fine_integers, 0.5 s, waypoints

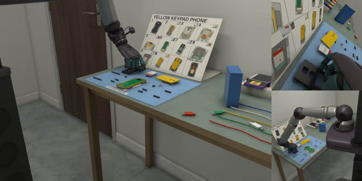R 607 -68 -2, 7 -2 -100, -31 -95 0, 29, tips 16 17 107, 16 78 107, 6 43 70, -10 41 63, -21 40 57. Base. Camera -418 -607 366, 82 43 -37, 46 -89 -2
60680,-6812,-193,30895,-4841,1093,2873,1592,1676,10699,1597,7760,10730,648,4338,7036,-981,4086,6301,-2116,3985,5682,0,0,0

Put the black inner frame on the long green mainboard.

60419,-6943,2582,30894,-4840,1092,2606,1597,1836,10663,1678,7540,10710,645,4332,7105,-991,4108,6304,-2053,3996,5726,-18,-11,0
